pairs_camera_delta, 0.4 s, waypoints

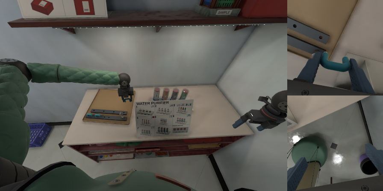R 540 164 527, 0 68 73, 99 9 -8, 110. L -131 37 824, 0 68 73, 99 -9 8, 51. Base. Head 7 47. Camera 816, 0 -68 -74

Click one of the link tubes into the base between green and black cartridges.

R: position x=+0 y=+0 z=+0 rotation rx=+0.1 ry=+0.0 rz=+0.0 | L: position x=+145 y=-34 z=+5 rotation rx=-0.2 ry=-3.5 rz=-3.7 grip=-12 | base forward=+0 left=+0 turn_left=+0.0
